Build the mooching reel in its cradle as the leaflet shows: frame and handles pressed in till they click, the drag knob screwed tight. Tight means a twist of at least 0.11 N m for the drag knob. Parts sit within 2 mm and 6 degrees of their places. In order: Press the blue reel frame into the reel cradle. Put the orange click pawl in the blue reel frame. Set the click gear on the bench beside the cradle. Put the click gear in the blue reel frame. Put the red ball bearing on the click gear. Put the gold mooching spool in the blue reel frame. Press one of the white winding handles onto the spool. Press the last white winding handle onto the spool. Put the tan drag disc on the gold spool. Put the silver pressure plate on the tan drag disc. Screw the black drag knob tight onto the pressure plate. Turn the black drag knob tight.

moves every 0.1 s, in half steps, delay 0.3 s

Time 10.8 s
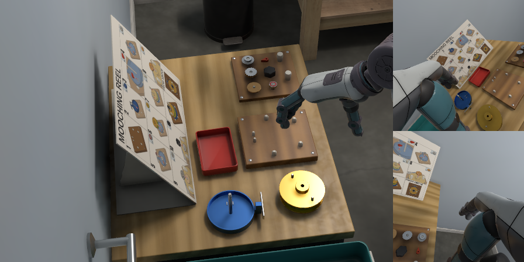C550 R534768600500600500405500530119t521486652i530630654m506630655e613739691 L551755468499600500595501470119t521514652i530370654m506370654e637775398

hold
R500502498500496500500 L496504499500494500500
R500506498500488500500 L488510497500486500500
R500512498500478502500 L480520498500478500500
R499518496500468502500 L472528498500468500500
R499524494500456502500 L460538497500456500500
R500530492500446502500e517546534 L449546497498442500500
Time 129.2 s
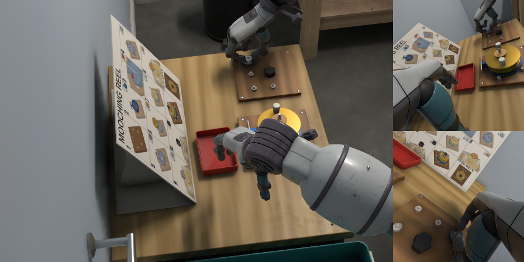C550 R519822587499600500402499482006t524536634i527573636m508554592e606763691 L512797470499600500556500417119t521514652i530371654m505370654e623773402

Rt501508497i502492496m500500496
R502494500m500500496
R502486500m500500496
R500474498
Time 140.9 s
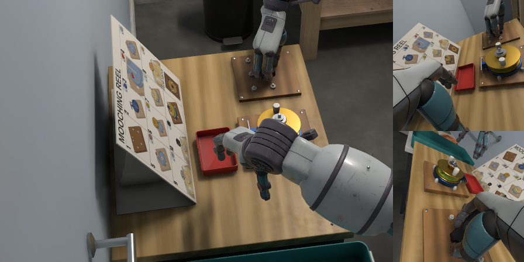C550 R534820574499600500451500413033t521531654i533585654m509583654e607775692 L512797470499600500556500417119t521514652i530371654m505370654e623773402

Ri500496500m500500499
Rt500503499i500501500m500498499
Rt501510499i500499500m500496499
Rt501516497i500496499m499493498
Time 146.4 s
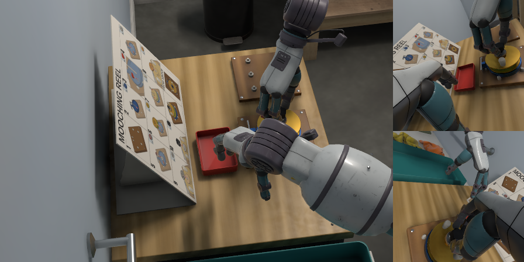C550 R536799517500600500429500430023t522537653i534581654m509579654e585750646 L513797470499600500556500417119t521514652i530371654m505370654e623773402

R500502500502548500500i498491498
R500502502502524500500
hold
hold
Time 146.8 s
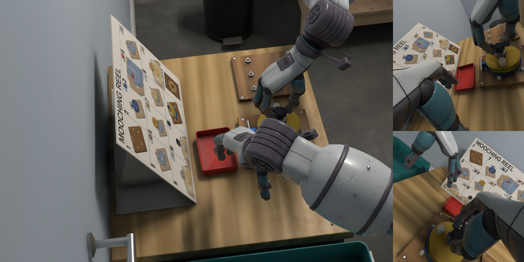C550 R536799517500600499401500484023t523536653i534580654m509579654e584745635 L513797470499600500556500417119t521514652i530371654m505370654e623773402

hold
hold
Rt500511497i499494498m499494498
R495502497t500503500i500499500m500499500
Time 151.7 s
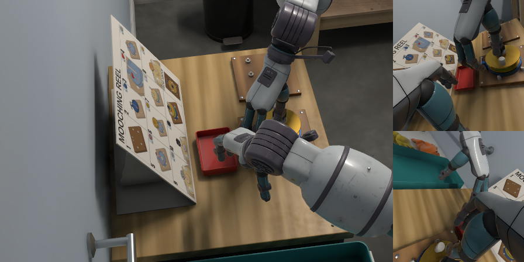C550 R526799506500600500431500427041t528530653i534591655m509591654e582751633 L512798470499600500556500417119t521514652i530371654m505370654e623773402

R551500511500490500500t499491502
R551500482500490500500t502491502e502496502
R539502461500490498500t505495501e496492479
R516500446500492498500t507499500
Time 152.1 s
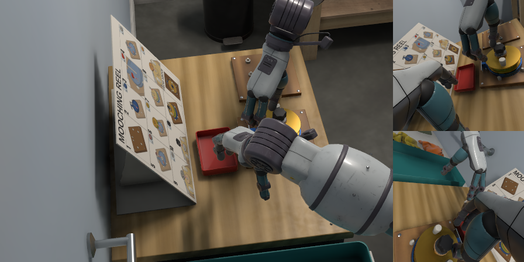C550 R529799515499600500437500423041t516530652i534591655m509591654e584754642 L512797470499600500556500417119t521514652i530371654m505370654e623773402

R489502445500492498500t508504500
R466500460500490500500t505508500e493494456
R450502485500490500500t501511499e498484471
R452498514498490502500t497509499e501488496
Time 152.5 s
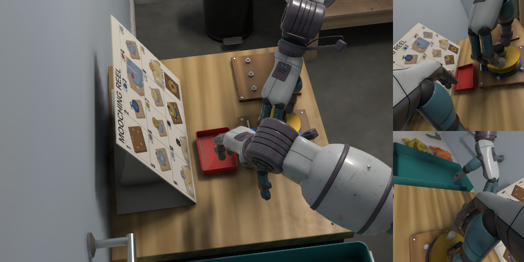C550 R536799507500600500442500418054t521516654i534591655m509591654e583753640 L513797470499600500556500417119t521514652i530371654m505370654e623773402

R461502537498490502500t493506499
R483500550500490502500t492500500
R511504552500490500500t493495501
R535502536500490500500t495489502
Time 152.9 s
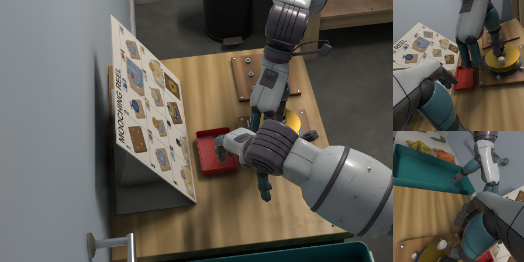C550 R527799506499600500449500414038t526533652i534591655m509591654e582752635 L512797470499600500556501417119t521514652i530371654m505370654e623773402

R552502513500490500500t499487502
R553500483500490500500t503488501e502494502
R542500468500492498500t507493501
R515500497t508499500
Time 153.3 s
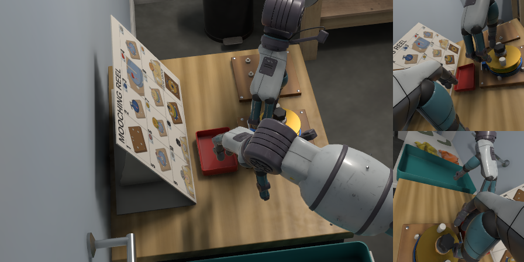C550 R530799514499600500454500411040t514530652i534591655m509591654e584754642 L512798470500600500556500417119t521514652i530371654m505370654e623773402

R492500535500498498500t506504500
R487500542t502505500
Rt500505500
hold
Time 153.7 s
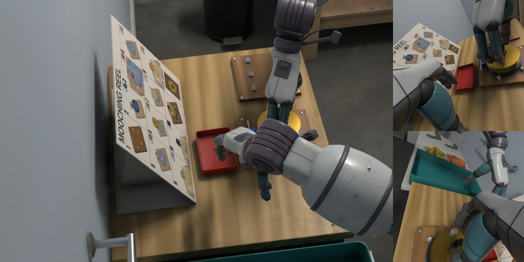C550 R537799512499600501459500409051t521520653i534591655m509591654e584753643 L513797470499600500556501417119t521514652i530371654m505370654e623773402

Rt499502500
hold
hold
R497500503
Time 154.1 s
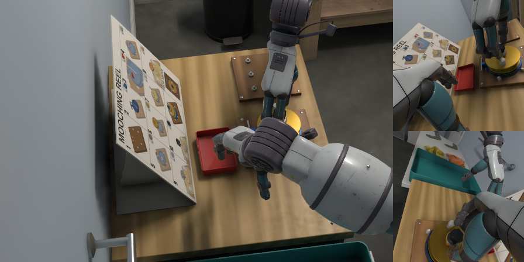C550 R536799516500600500459500409046t522525653i534591655m509591654e585755647 L512797470499600500556500417119t521514652i530371654m505370654e623773402

hold
hold
R500500500
hold
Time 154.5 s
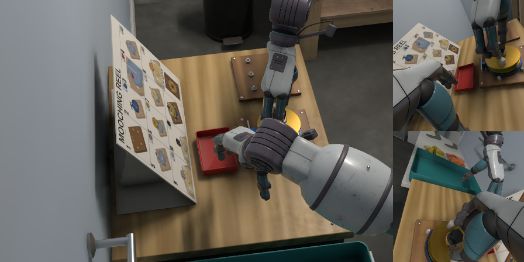C550 R535799517500600500459500409045t521525653i534591655m509591654e585755647 L512797470499600500556500417119t521514652i530371654m505370654e623773402

hold
Rt500501500i500499500
Rt500505500i500496500m500496500
Ri500495500
Rt500505500i500495500m500496500
Rt500505500i500495500m500496500
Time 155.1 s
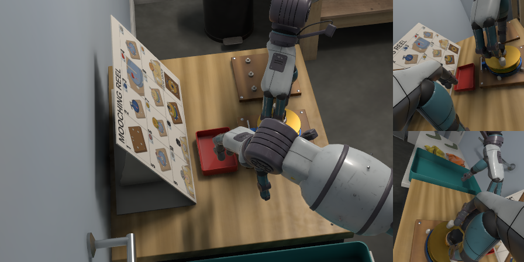C550 R535799517500600500459500409044t522526653i534590655m509591654e585755647 L512797470499600500556500417119t521514652i530371654m505370654e623773402

Ri500495500m500496500
Rt500504500i500495500m500496501
Rt500504500i500495500m500496501
Rt499500500i500499500m500495500
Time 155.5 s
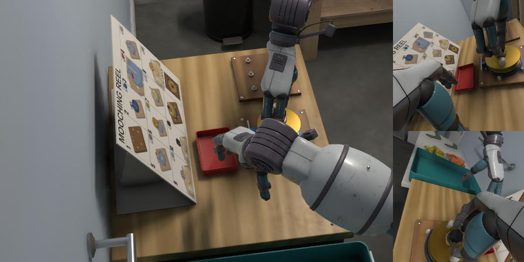C550 R535799517500600500459500409030t522533653i534583655m509584654e585755647 L512797470499600500556500417119t521514652i530371654m505370654e623773402

Rm500494500
Rt500504499i499497499m500498499
Rt501513497i499493499m499496498
Rt502520494i499490497m499492496
Rt502518495i499491498
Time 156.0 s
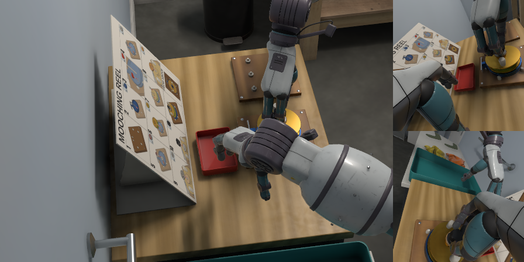C550 R535799516500600500459500409026t521534653i534580655m509579655e585755647 L512797470499600500556500417119t521514652i530371654m505370654e623773402

hold
Rt501516496
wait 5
R500500498
hold
hold
hold
R500500500500516500500
R500500500500532500500e508460502
R500500500500540502500
R500500500500542502500t504518495i498491497
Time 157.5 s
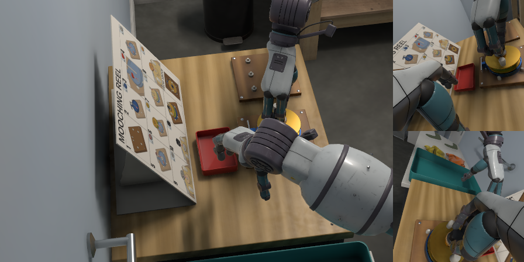C550 R535799516500600500459500409023t521536653i534579655m509579654e585755647 L512797470499600500556500417119t521514652i530371654m505370654e623773402

R498500500500542500500t505520494i498490497m500491497
R498500500500538500500t506523493i498489496m500490496
R498500500500530502500t507524493
R498500500500520502500e504474489
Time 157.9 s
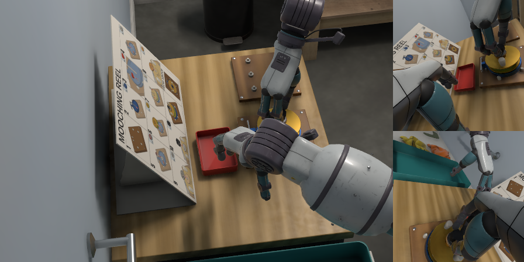C550 R536799516500600500437500422022t518536653i534579655m509579654e586747647 L513797470499600500556500417119t521514652i530371654m505370654e623773402

R500500500500500500500t508524493e500500500
hold
hold
Rt509524493
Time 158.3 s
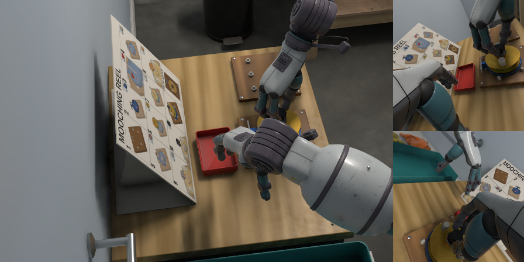C550 R536799516500600499422499438022t517536653i534578654m509579654e587741645 L512797470499600500556500417119t521514652i530371654m505370654e623773402

R500500500500500500500
hold
hold
hold
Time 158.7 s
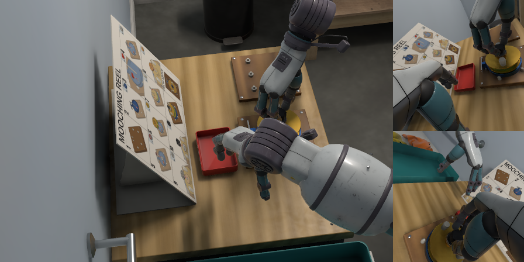C550 R536799516500600499424500435022t518536653i535578654m509579654e587743645 L512797470499600500556500417119t521514652i530371654m505370654e623773402

hold
Rt510524493i497488496
Rt505513497i498493498m499494498
Rt500501500i500499500m500499500
R498498500t500499500i500501500m500501500
hold
R500496500t501500500i500501500m500501500
R500490500t501500500i500501500m500501500
R500480500t501497500i500505500m500504500
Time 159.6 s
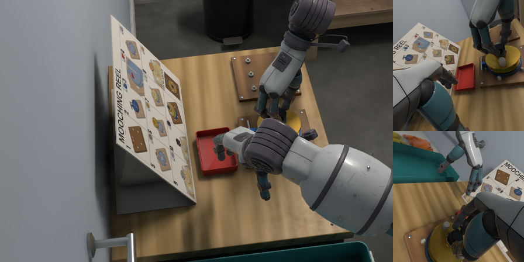C550 R536799516500600499424500435025t518534653i535579655m509580655e587743645 L512797470499600500556500417119t521514652i530371654m505370654e623773402

R500468500t502493500i500508500m500508500
R501458506t502490500i499510500m500511500
R497448522500502500500t502490500i499511500m500511500e513474517
R493450550500504500500t501490500i499511500m500511500e521470537
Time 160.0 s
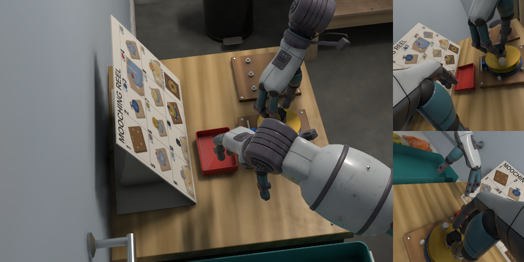C550 R535797516500600499424500435028t519533653i535582655m509581654e587742645 L512797470499600500556500417119t521514652i530371654m505370654e623773402

R491460588500506500500t500489500i500511500m500511500
R489476606500508500500i500508500m500508500
R489484600500508500500t500495500e531500576
R491490580502506498500e527496557
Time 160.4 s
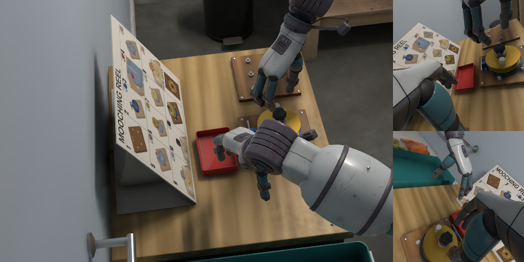C550 R535786523500600499423499437057t521520653i533597655m509597655e591737653 L512797470499600500556501417119t521514652i530371654m505370654e623773402

R494492558502504498500e521498543
R496496536502504500500e515498528
R499498516
hold
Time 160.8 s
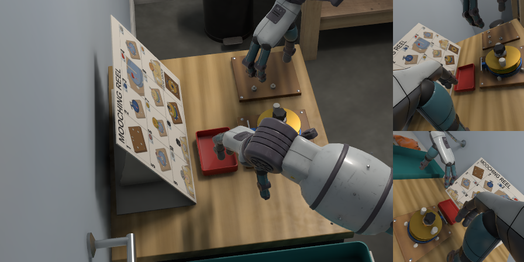C550 R533783543499600500419499441069t521513653i534603655m509603655e597737667 L512797470499600500556500417119t521514652i530371654m505370654e623773402

hold
hold
hold
hold
